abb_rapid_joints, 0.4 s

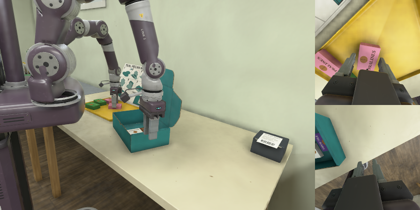R joints 17 11 36 116 0 18 -17, 331 -271 151, 0 0 -100, 0 -100 0, 30. L joints 34 46 30 82 0 22 -58, 400 415 33, -1 0 -100, -41 -91 1, 70. Torso joints 738. Base. Camera 64 -799 451, 46 83 -32, 88 -46 5
T_ROB_R: MoveAbsJ [17.1,10.6,35.7,116.2,0.2,17.6,-17.3], vmax, fine, tool0;
T_ROB_R: g_MoveTo 29.8;
T_ROB_L: MoveAbsJ [33.6,46.1,30.0,82.2,-0.1,22.0,-58.0], vmax, fine, tool0;
T_ROB_L: g_MoveTo 69.8;
Set_torso [737.7];
Set_base [0.0,0.0,0.0];

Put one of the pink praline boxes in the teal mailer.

T_ROB_R: MoveAbsJ [17.1,10.6,35.7,116.2,0.1,17.6,-17.3], vmax, fine, tool0;
T_ROB_L: MoveAbsJ [33.7,47.1,30.2,81.5,0.0,21.2,-58.1], vmax, fine, tool0;
T_ROB_L: g_MoveTo 29.8;
